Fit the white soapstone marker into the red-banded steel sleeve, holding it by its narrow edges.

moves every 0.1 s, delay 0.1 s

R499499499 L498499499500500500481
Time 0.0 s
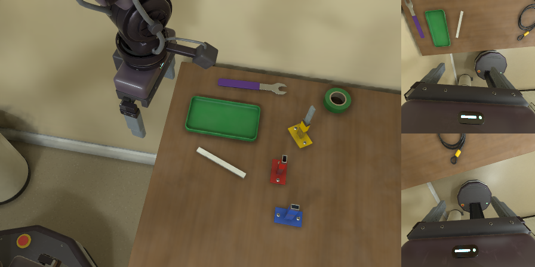C562 R443660260500600500464500407110e366638226 L481643339500600500464500407110e430540382

L498503499500500499500
L499509500499500498461
R498500500 L501520500498501496500
L502533501497503493460
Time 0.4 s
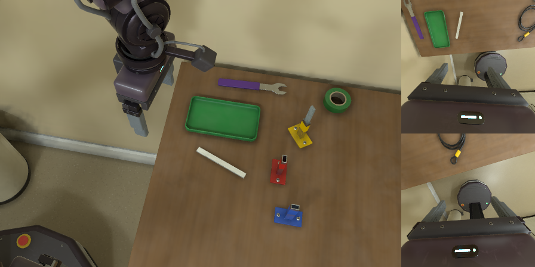C562 R444660260500600500464500407110e366638226 L481646339502600499464499407089e430542382

L506543502494504488470
L511548503492505483465
L514548504491506480500e480538518
L515543505490506479500e485527511
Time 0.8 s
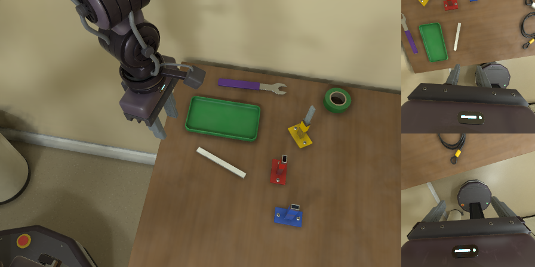C562 R443660260500600500464500407110e366638226 L486668340524596486457498410032e424558390

L519538506489506478500e484530509
L523538508489506477500
L525540512491506479500
L523540514494504485500
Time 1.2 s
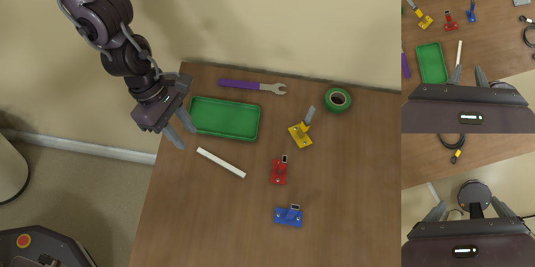C562 R443660260500600500464500407110e366638226 L496686344549581469448499415032e413579394

L521537510497502492500
L517531505
L512524501
L505515499
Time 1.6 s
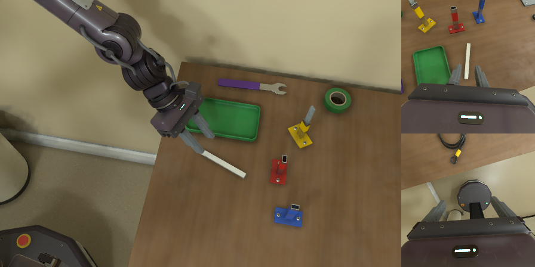C562 R444660260500600500464500407110e366638226 L504701347554577466446500416032e409600388

L501508499
hold
L499500500
hold
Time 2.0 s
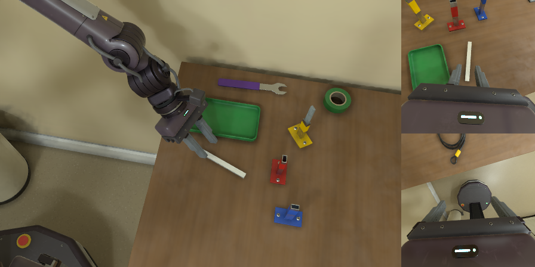C562 R443660260500600500464500407110e366638226 L505703347554577466446500416032e410602387

hold
hold
hold
L497497499
hold
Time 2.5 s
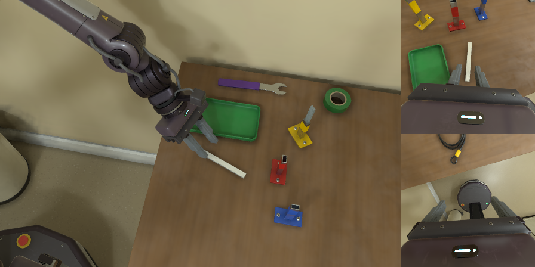C562 R443660260500600500464500407110e366638226 L505703347554577466446500416032e410602387

hold
hold
L500502498
L501505497
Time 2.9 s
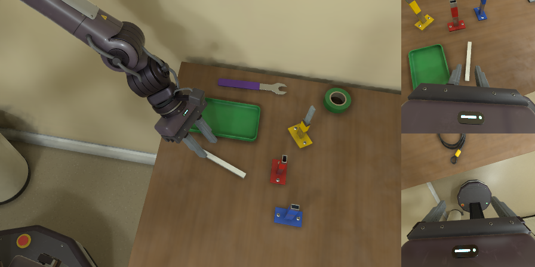C562 R443660260500600500464500407110e366638226 L505703347554577466446500416032e410602386

L501509497
L501512497
L501511497
L500508498
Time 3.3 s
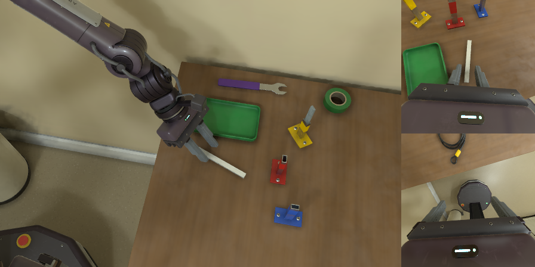C562 R443660260500600500464500407110e366638226 L506708345554577466446500416032e411607383

L499505500
L499503500
hold
hold
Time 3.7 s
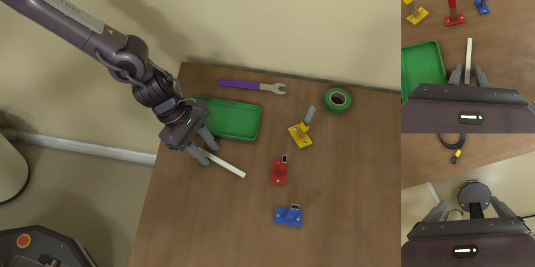C562 R443660260500600500464500407110e366638226 L506710345554577466446500416032e411608382

L499498500500500499468
hold
hold
hold
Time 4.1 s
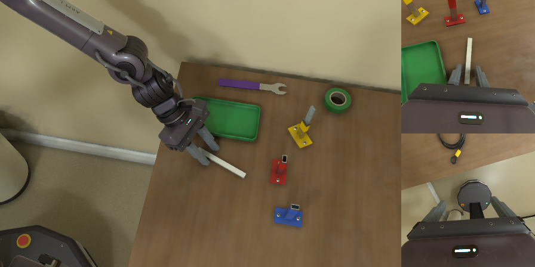C562 R443660260500600500464500407110e366638226 L506710345555576466446500416032e411608382

hold
hold
hold
hold
L498494499
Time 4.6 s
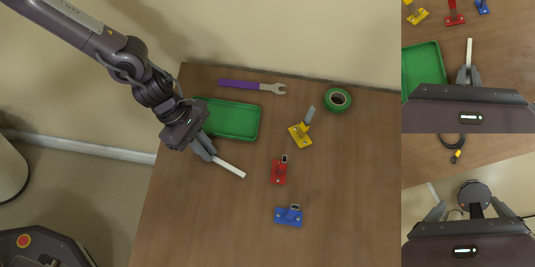C562 R443660260500600500464500407110e366638226 L506710345555576466446500416011e411608382

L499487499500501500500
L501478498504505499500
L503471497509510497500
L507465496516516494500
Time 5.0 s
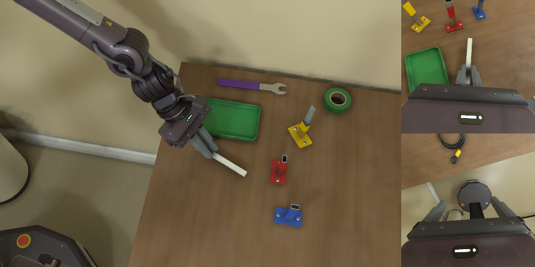C562 R443660260500600500464500407110e366638226 L507702345554577467440507420011e411602386

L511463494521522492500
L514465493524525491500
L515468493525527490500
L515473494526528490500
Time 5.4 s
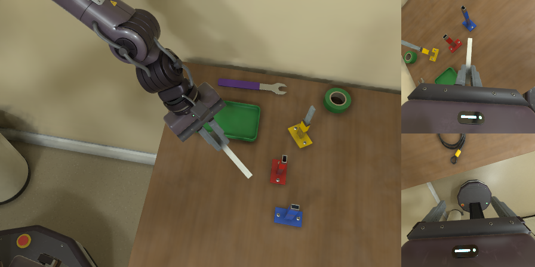C562 R443660260500600500464500407110e366638226 L513687342554580474420539455011e417592389

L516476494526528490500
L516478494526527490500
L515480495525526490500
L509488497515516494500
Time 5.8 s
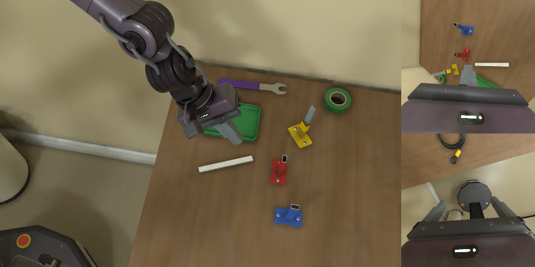C562 R443660260500600500464500407110e366638226 L520679340557580482419558502000e420590388

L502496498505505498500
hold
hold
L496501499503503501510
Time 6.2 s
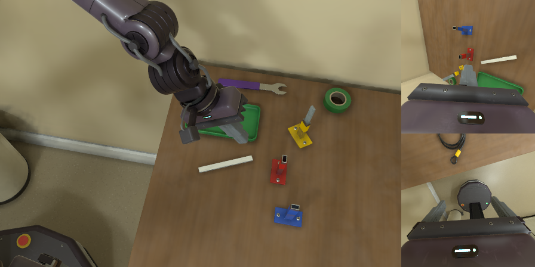C562 R443660260500600500464500407110e366638226 L521677340558580484422560515000e422590387

L493503498506508501518
L489507498511514502500
L485511498516520504527
L482515498521525505500
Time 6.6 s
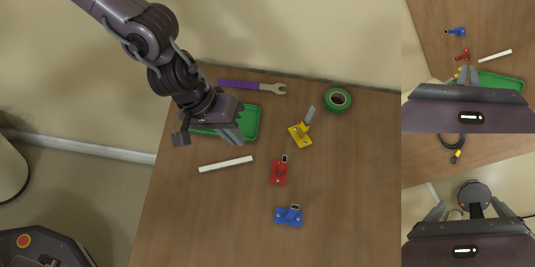C562 R443660260500600500464500407110e366638226 L518680339553583485424555535013e422590387

L482517499523528506515
L483519499524529506500
L484520499524529506500
L486522500523527506500
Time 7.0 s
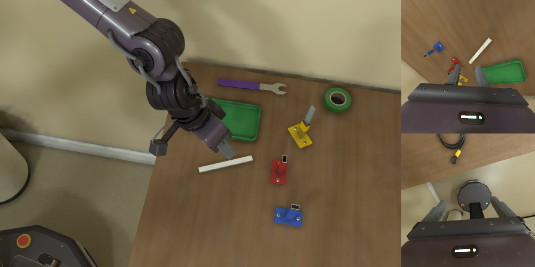C562 R443660260500600500464500407110e366638226 L510690339541591497450525583036e427594383

L489523500520524505500
L491524500515518504500
L494522500510512502500
L497516500505506501500
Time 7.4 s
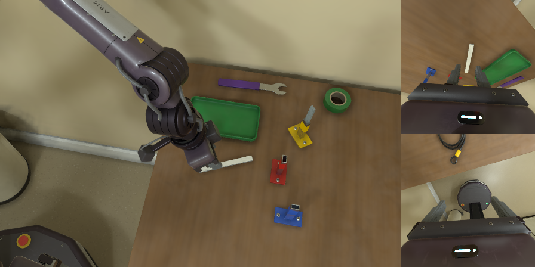C562 R443660260500600500464500407110e366638226 L507700339536593508475501597036e430599377

L499510500
L500504500
hold
hold
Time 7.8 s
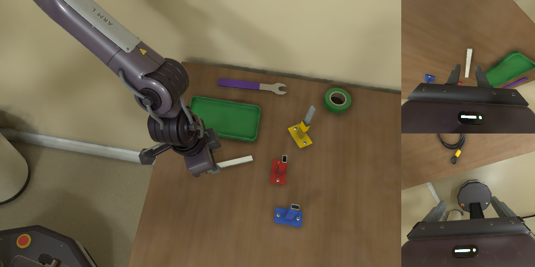C562 R443660260500600500464500407110e366638226 L507703339536593509476500597036e430601376

hold
L499502500
L500506500
L501510500
L501512500500500499500
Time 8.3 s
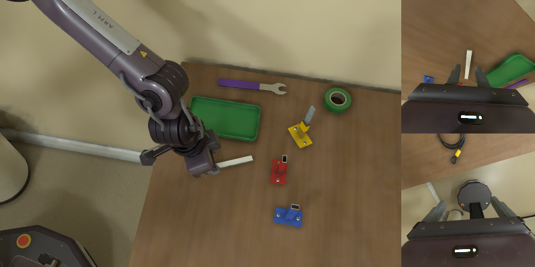C562 R443660260500600500464500407110e366638226 L508706340536593509476500597036e431602374

L500511500
L499509499
L499506499
L499503500
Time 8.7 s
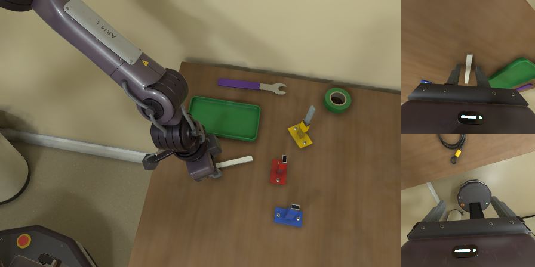C562 R443660260500600500464500407110e366638226 L508711340536593509476500597036e431604373

hold
hold
L499499499500500500464
hold
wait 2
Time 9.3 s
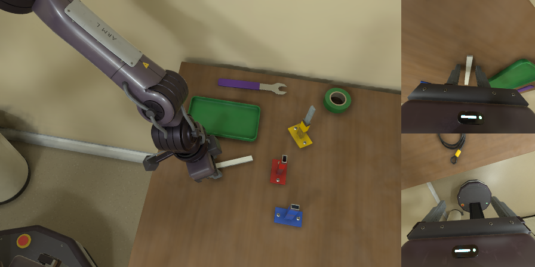C562 R443660260500600500464500407110e366638226 L508711339536593509476500597036e431605372

hold
hold
hold
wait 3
L499494500
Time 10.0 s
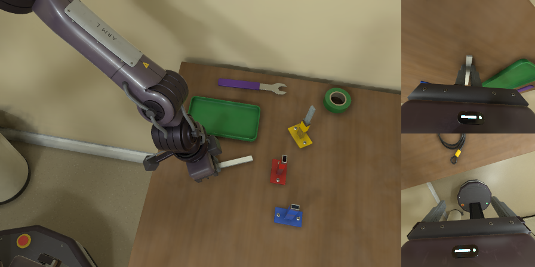C562 R443660260500600500464500407110e366638226 L508711339536593509476500597011e431605372

L499487500
L501478500496496500500
L504470500490490500500
L507465500483484499500
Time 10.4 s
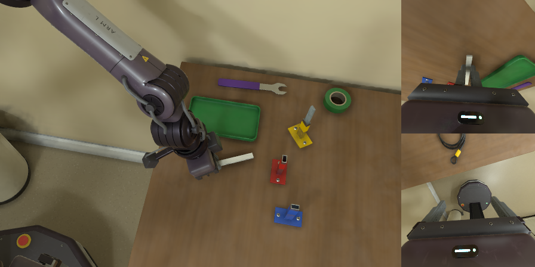C562 R443660260500600500464500407110e366638226 L509706340536593508474502597011e430602375

L511464500478479499500
L514466501474475499500
L515468501472473499500
L515472500472473499500
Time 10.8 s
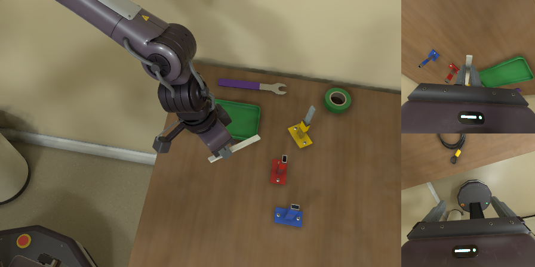C562 R443660260500600500464500407110e366638226 L515690340538591487443535574011e426595382

L516475499472473499500
L516478499472473498500
L516479499472473498500
L516481498472472499500
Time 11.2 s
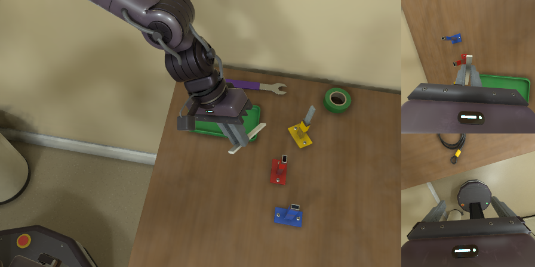C562 R443660260500600500464500407110e366638226 L522680340549581467422557525011e422593386

L517483498472472499500
L516485497472472498500
L516486497472472498500
L516487497472473498500
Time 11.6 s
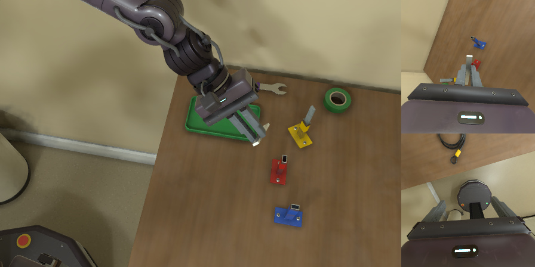C562 R443660260500600500464500407110e366638226 L530673339566564460425556466011e416599386

L516489497472473498500
L516491497472472499500
L515492496473473499500
L512495496476476499500
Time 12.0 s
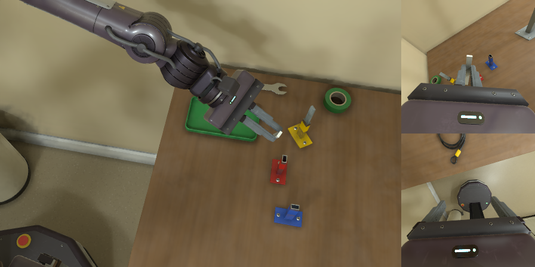C562 R443660260500600500464500407110e366638226 L538669338582547467450531419011e411612379

L510498497480479499500
L507500498484484499500
L505501498487488499500
L503502498492492499500
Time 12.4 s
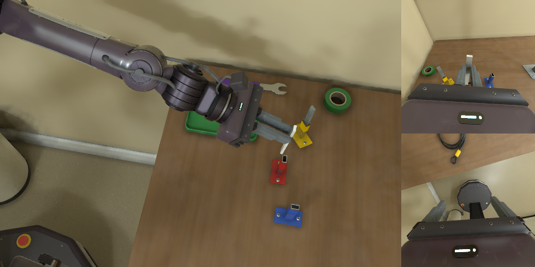C562 R443660260500600500464500407110e366638226 L542669337590539480476505403011e409622370

L501503499
hold
L499499499500500500500
hold
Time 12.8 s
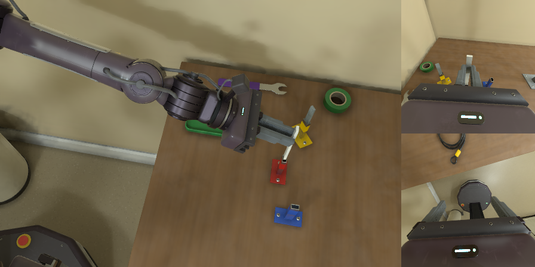C562 R443660260500600500464500407110e366638226 L543670336591538482481500402011e409623368

hold
L498499499
L498501500
L499502500500500499500
L499503500
L499504499
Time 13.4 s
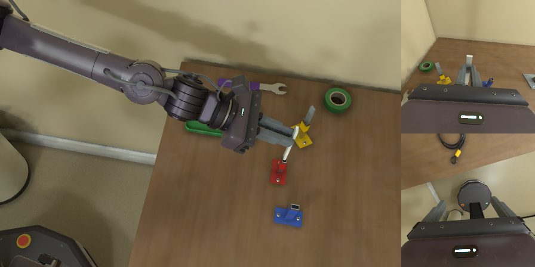C562 R443660260500600500464500407110e366638226 L543671337591537482481500402011e409624367

L498504499
L498503499
hold
hold
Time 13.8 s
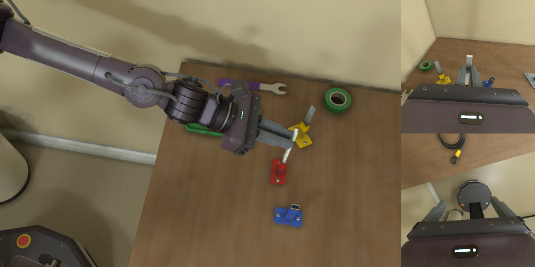C562 R443660260500600500464500407110e366638226 L543673336591537482481500402011e409624366

L499499500
hold
L498499499
L498502499
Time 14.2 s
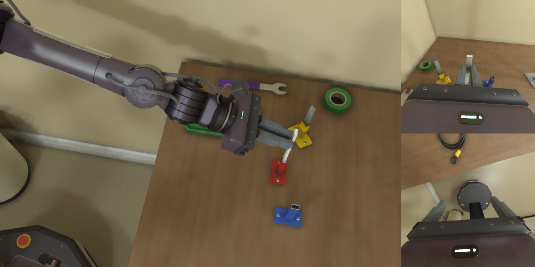C562 R443660260500600500464500407110e366638226 L543673337591537482481500402011e409624366

L498506499
L499511499
L499516500
L499518500
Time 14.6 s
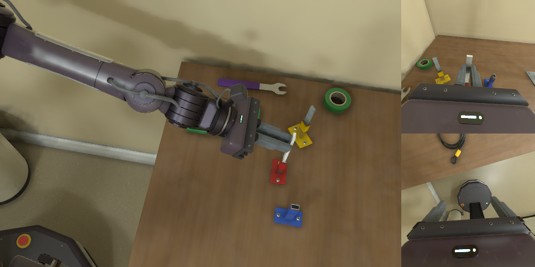C562 R443660260500600500464500407110e366638226 L543679336591537482481500402011e410626364

L498518500
L498516499
L499513499
L498511499
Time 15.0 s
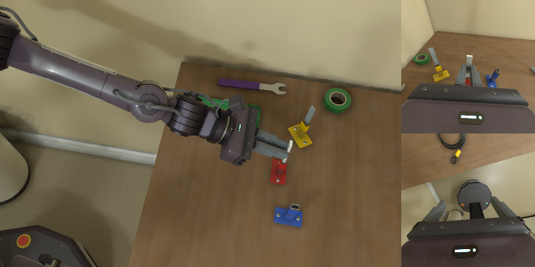C562 R443660260500600500464500407110e366638226 L544686337591537482481500402011e412627360

L498509499
L499505500
L499502500
hold
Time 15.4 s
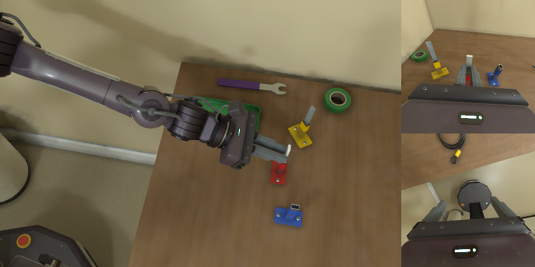C562 R443660260500600500464500407110e366638226 L544689336591537482481500402011e413628358

hold
L498500500500500500523
hold
hold
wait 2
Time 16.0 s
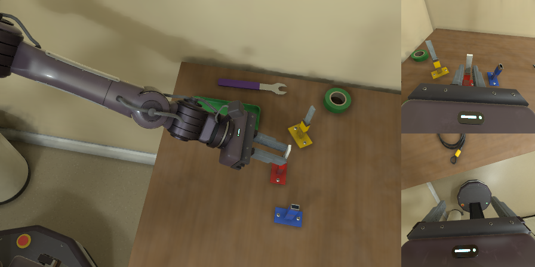C562 R443660260500600500464500407110e366638226 L543690336591537482481500402034e413628358

hold
L498497499500500500520
L494495500
L489492502500500500526
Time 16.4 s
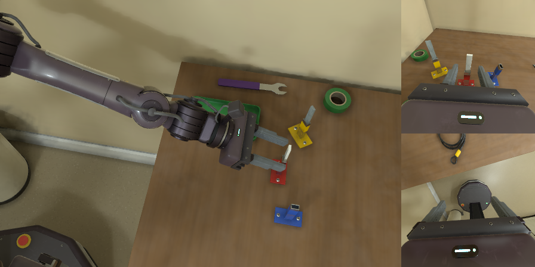C562 R443660260500600500464500407110e366638226 L543689336591537482481500402053e413628358

L482486503e485495518
L475480504500500500526
L469473504
L468468505500500499522
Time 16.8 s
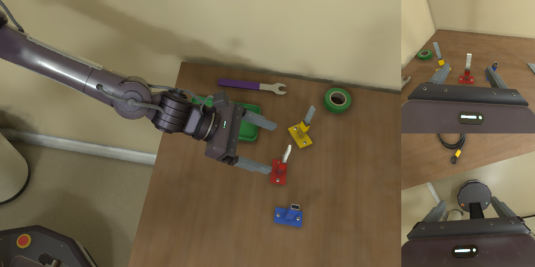C562 R443660260500600500464500407110e366638226 L533681339591538482481500402094e402625369

L472468504
L477472502
L485480501
L491487501
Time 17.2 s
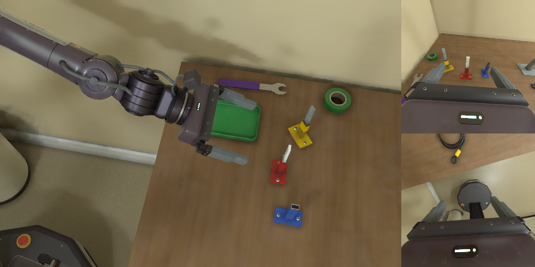C562 R443660260500600500464500407110e366638226 L523670340591537482481500402110e392619378

hold
hold
hold
hold
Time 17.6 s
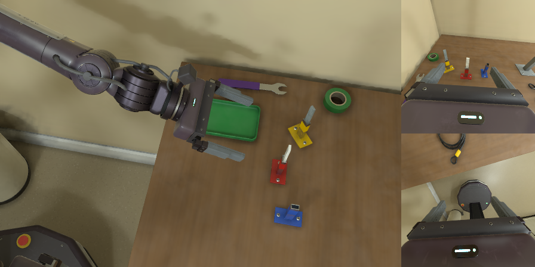C562 R444660260500600500464500407110e366638226 L522669341591537482481500402110e391618378

L498498499
hold
hold
hold
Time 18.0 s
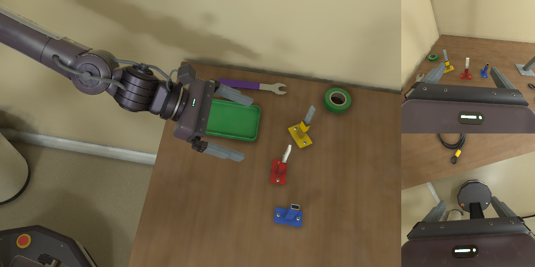C562 R443660260500600500464500407110e366638226 L522668341591537482481500402110e391618378

hold
hold
hold
hold
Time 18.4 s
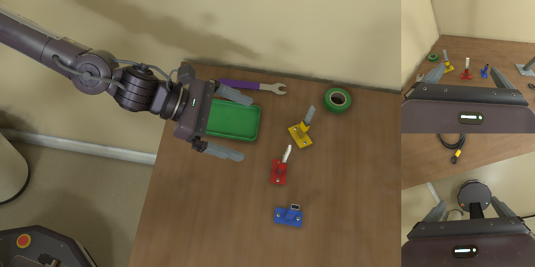C562 R443660260500600500464500407110e366638226 L522669341591537482481500402110e391618378

done
